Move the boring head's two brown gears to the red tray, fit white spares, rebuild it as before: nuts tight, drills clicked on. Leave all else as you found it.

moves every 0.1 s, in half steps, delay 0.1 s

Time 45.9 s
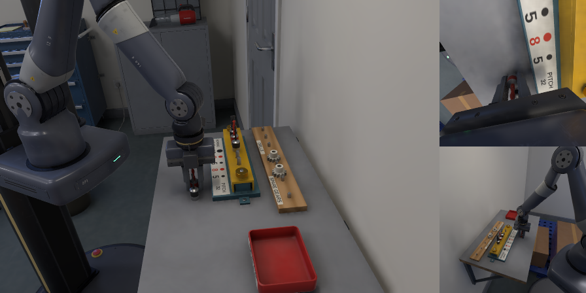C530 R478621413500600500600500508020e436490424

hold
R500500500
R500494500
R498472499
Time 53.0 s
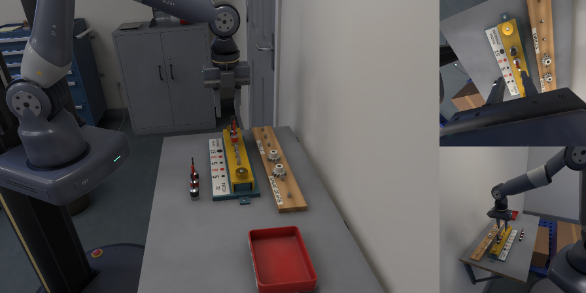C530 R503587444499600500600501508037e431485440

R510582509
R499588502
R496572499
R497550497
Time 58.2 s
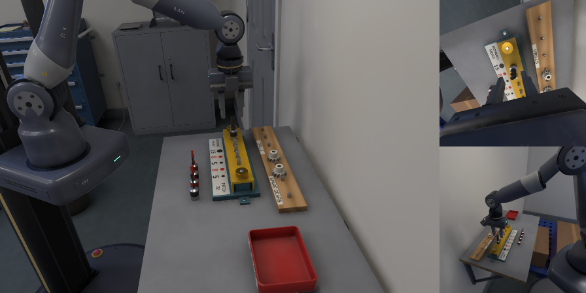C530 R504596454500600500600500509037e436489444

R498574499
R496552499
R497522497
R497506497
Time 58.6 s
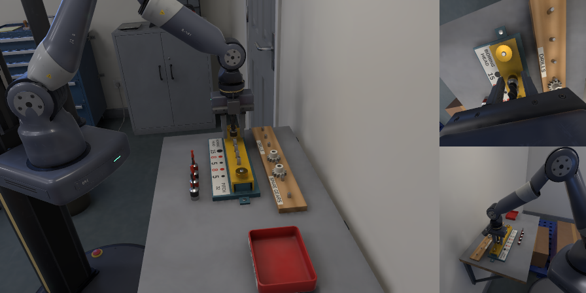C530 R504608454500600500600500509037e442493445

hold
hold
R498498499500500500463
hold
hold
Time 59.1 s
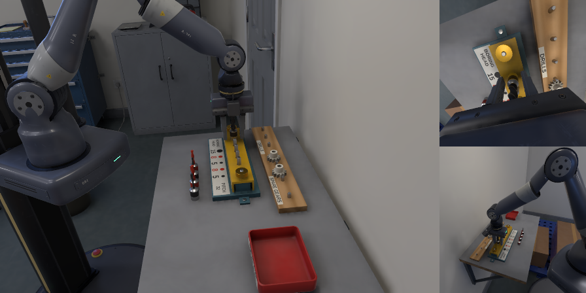C530 R504608454500600500600500508028e442493445

hold
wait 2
R498494499
R498482499
R498466499
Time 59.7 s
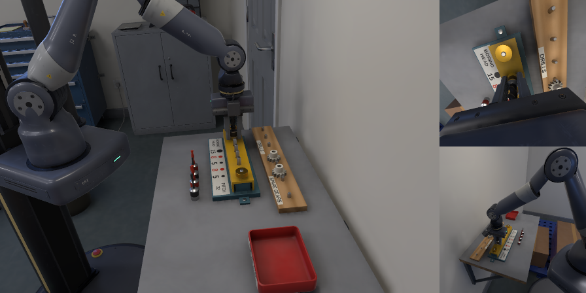C530 R504608454500600500600500508020e441493445

R497446497
R495448496
R484454491
R469472485
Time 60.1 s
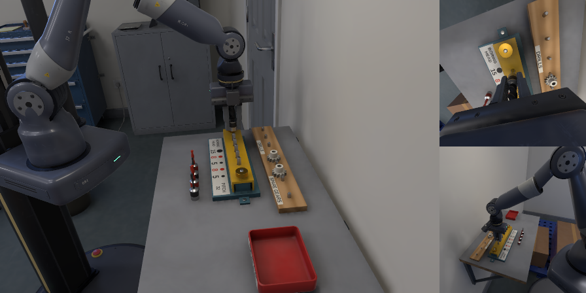C530 R503598453500600500600500509020e435488444

R449510475
R435542467
R426558462
R425560464
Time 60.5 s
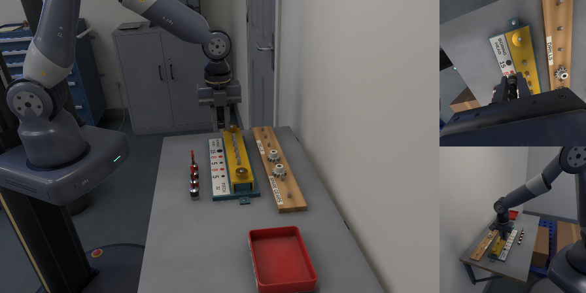C530 R492602448500600500600500508020e431485441

R427562465
R436558469
R456546479
R476534489
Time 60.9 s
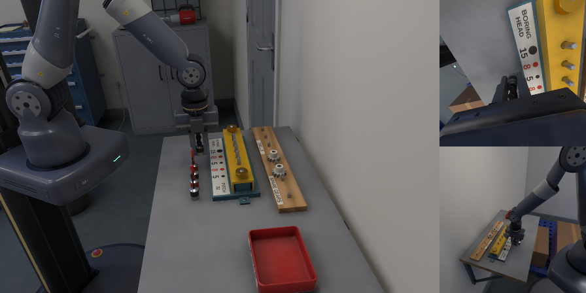C530 R477616441500600500600500508020e433486439

R491524495
R497516497
hold
R498500499
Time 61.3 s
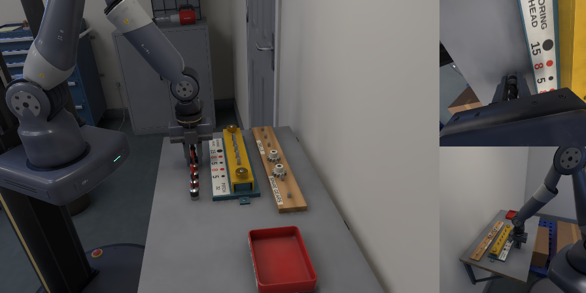C530 R476621440500600500600500508020e436488439

hold
hold
R498500499500500500517
hold
hold
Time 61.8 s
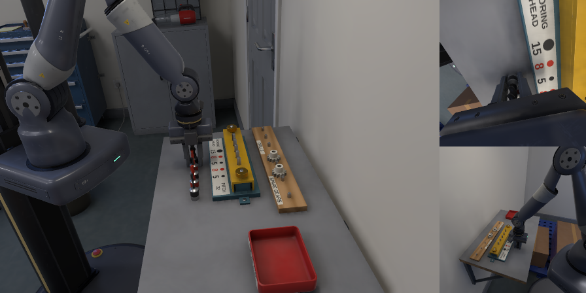C530 R476621440500600500600500508032e436488439

hold
R498494499
R500472500
R500444500
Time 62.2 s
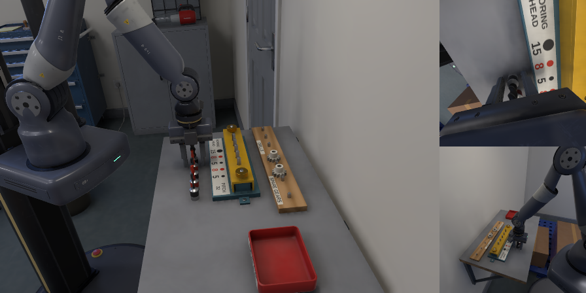C530 R476619440500600500600500508037e434487439

R498418499
R498404499
R503404503
R515416515500508500507
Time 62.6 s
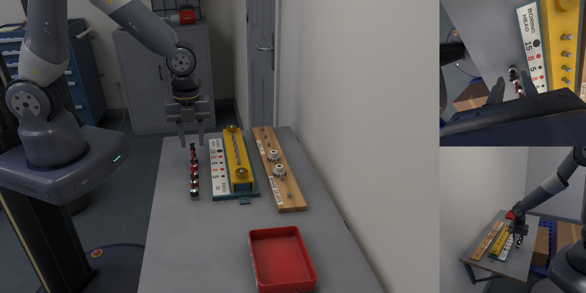C530 R476599440500600500600500508037e419479438

R536446535500542500500
R555478555500576500500
R568500567500588500500
R571508572500588500500
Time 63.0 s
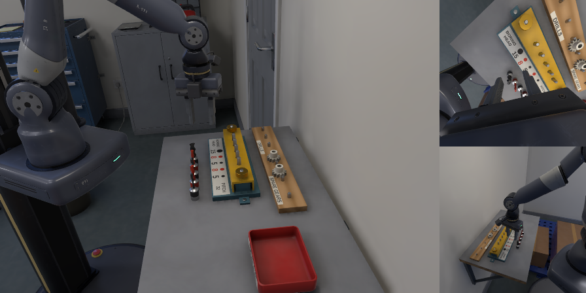C530 R487592451500600500593500463044e422481443

R571514572500588500500
R564522566501582498500
R546544549501560498500
R527562529501536498500
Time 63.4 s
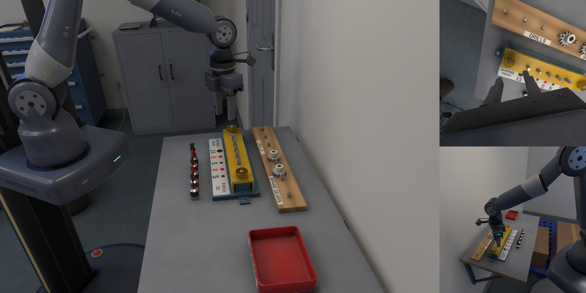C530 R501598465500600500558500418044e435489450

R513562512501518498500
R501546502
R496524499
hold
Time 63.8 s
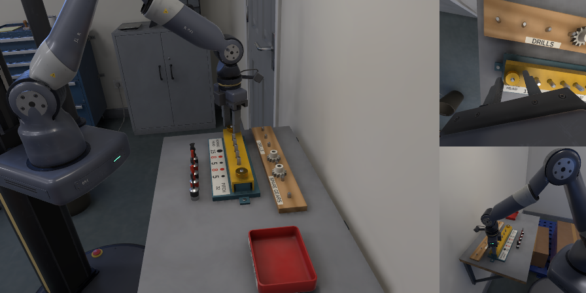C530 R503609467500600500551500414044e441494452

hold
R498496499500500500490
R500498500
hold
hold
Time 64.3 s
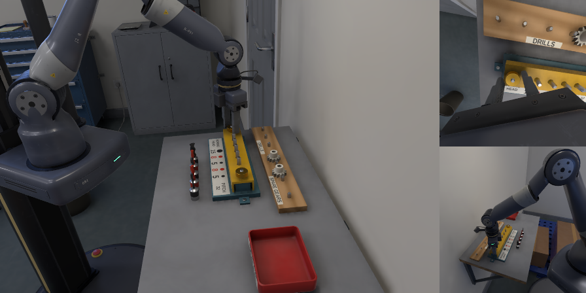C530 R503609467500600500551500414034e442494452

R496498499500500500466
hold
hold
hold
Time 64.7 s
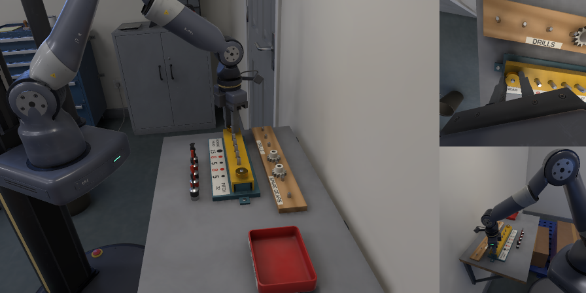C530 R503609467500600500551500414027e442494452

hold
R498498499500482500500
R498498499500454500500
R498498499502424501500
R498498499502400501500
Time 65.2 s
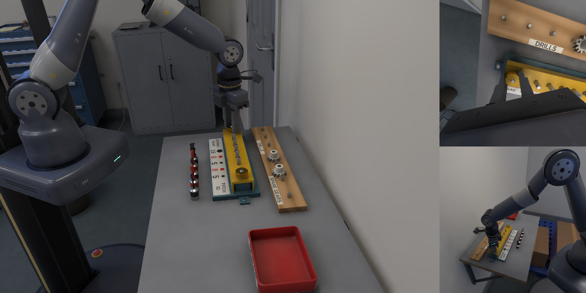C530 R503609467500600500569500428027e442494452

R498498499502390501500
R498498499502388501500
R496498499502386501500
R496498499501386502500
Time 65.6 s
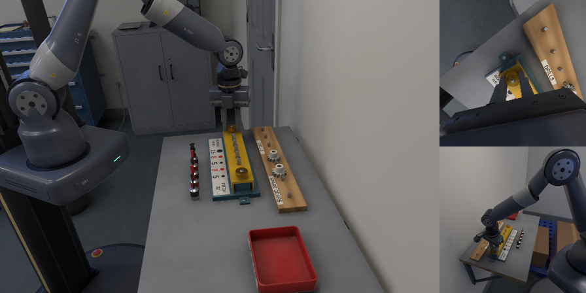C530 R503609467501600500600499502027e441494452

R496498499501386502500
R496498499499386502500
R496498499500386500500
R496498499499388502500
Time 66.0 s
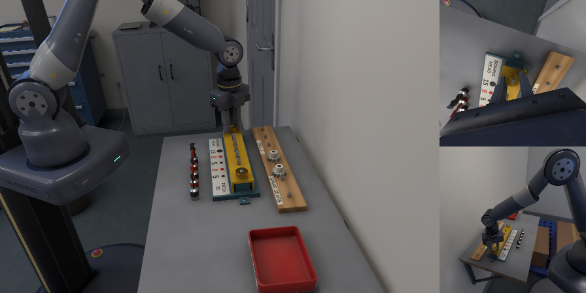C530 R503609467501600500564499577027e441494452

R496498499499386502500
R496498499500386500500
R496498499500386500500
R496498499499386502500
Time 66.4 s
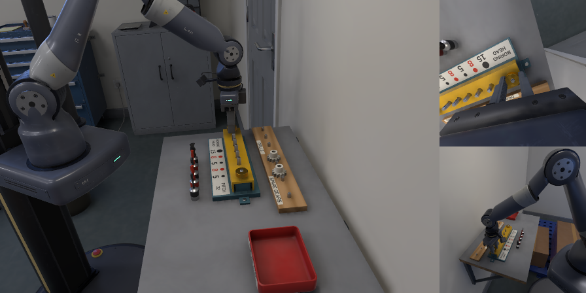C530 R503609467501600500485500599027e441494452

R496498499499384502500
R496498499499386502500
R496498499499386502500
R496498499499386502500
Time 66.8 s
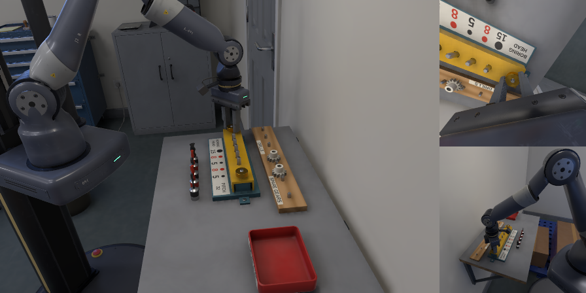C530 R503609467501600500415501553027e441494452

R496498499499386502500
R496498499499386502500
R496498499499388502500
R496498499499386502500
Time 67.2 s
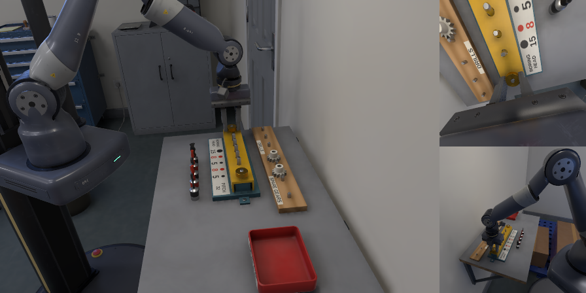C530 R503609467501600500404501471027e441494452

R496498499499384502500
R496498499499384502500
R496498499499398502500
R496498499499418502510
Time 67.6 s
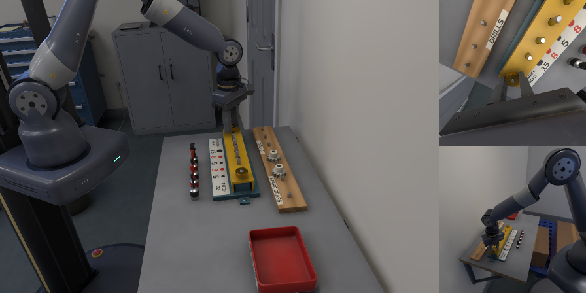C530 R503609467501600500459501409027e441494452

R496498499499464502500
R498498499500522500500
R500498500500568500500
R499498498500594500500
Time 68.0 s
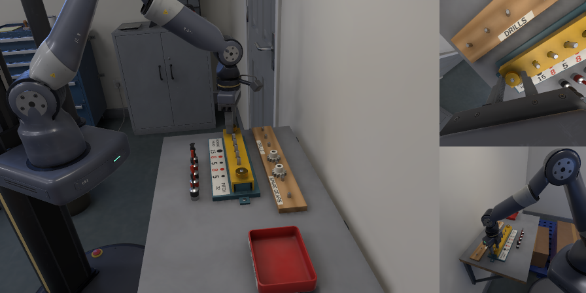C530 R502609467500600500468500405037e441494452

R499498498500608500500
R498498499498610499500
R498498499498612499500
R498500499500612500500
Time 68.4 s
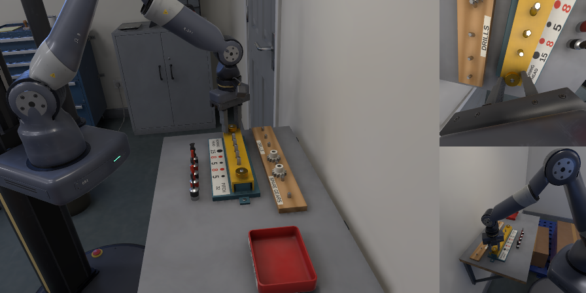C530 R503608467500600500410500457037e441494452

R499500498500610500500
R499498498500610500500
R498498499500612500500
R498498499500610500500
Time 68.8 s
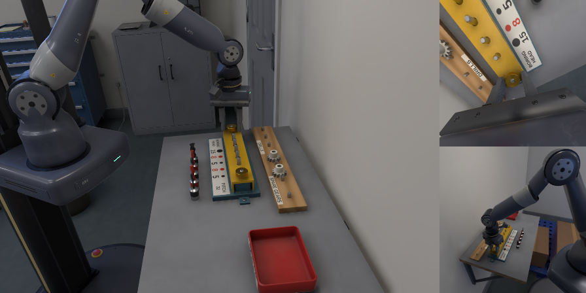C530 R503608467500600500407500537037e441494452

R498498499500612500500
R498498499498610499500
R498498499498612499500
R498500499500610500500
